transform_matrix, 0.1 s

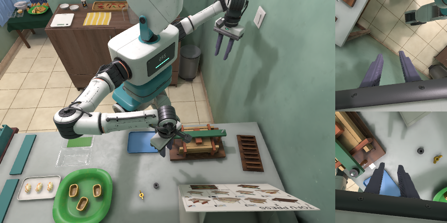R 416 -290 950, 0 1 -100, -1 -100 -1, 34. L 340 239 1111, 0 0 -100, -100 2 0, 41. Base. Camera 635 -567 1712, -37 47 -80, 77 64 2
right matrix: 1.000 -0.011 -0.004 0.416 -0.011 -1.000 0.009 -0.290 -0.004 -0.009 -1.000 0.950; gripper: 0.034
left matrix: -0.019 -1.000 0.001 0.340 -1.000 0.019 0.000 0.239 0.000 -0.001 -1.000 1.111; gripper: 0.041
base: 0.000 0.000 0.000

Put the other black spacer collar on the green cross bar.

right matrix: 1.000 -0.011 0.000 0.430 -0.011 -1.000 0.003 -0.334 0.000 -0.003 -1.000 0.929
left matrix: -0.019 -1.000 0.001 0.340 -1.000 0.019 0.002 0.240 -0.002 -0.001 -1.000 1.111
